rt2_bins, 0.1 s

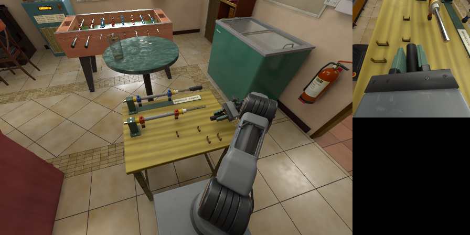R 479 -219 77, 4 95 -31, 97 4 26, 27. Camera 15 146 692, 63 -17 -75, -26 -97 0

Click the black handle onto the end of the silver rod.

0 144 125 133 128 114 127 254
